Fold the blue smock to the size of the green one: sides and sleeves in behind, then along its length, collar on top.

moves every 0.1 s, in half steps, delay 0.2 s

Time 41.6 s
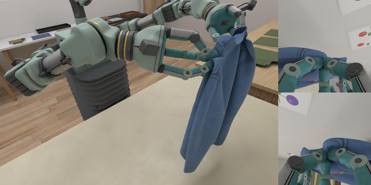C537 R532536320597516484486598515003t500496647i509509647m490507645e412554350 L562536348506516402514402485001t500505647i506492647m491494645e540537474

Le486480491
hold
Le485480489
hold
Le486486488
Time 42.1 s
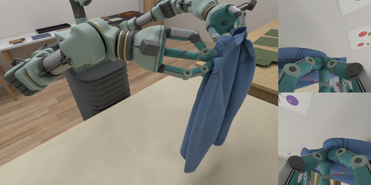C537 R532536320597516484486598515003t500496647i509509647m490507645e412554350 L562536348506516402514402485001t500505647i506492647m491494645e538532474

hold
Le485486486
hold
Le484484484
hold
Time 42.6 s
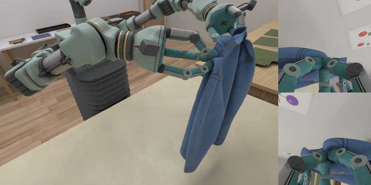C537 R532536320597516484486598515003t500496647i509509647m490507645e412554350 L562536348506517402514402484001t500505647i506492647m491494645e535528474

Le483484483
Re502490503
Re498476504
Re495460506
Re491454509
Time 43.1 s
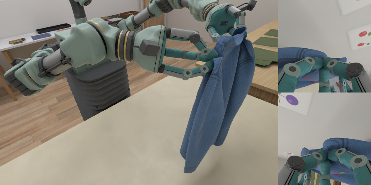C537 R532536320597516484486598515003t500496647i509509647m490507645e412553350 L562536348506517402514402484001t500505647i506492647m491494645e533524473

Re495452511
R497496502500500500500e497454512
Re501458514
Re505462514
Re505466514
